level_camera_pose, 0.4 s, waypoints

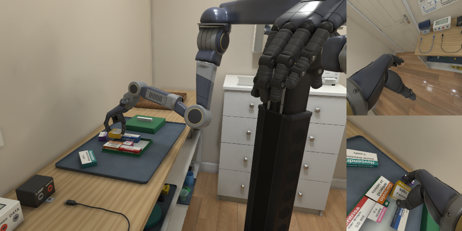R -266 468 1102, -1 100 0, -97 -1 26, 51, tips 15 13 125, 24 78 126, 7 78 125, -10 41 58, -22 41 53. L 169 82 363, 0 100 0, 88 0 47, 96, tips 15 12 123, 21 -106 124, 4 -106 125, -13 -107 122, -28 -104 102. Base. Camera 542, 0 33 94, 100 0 0
R434617526499600500403499526051t500500500i500500500m500500500r500500500l500500500 L542520341500600500588500547096t500500500i500500500m500500500r500500500l500500500 B500500500

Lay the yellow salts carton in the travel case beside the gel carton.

R435618526499600500405499530036t501511499i499494500m500494499r500502498l500501498
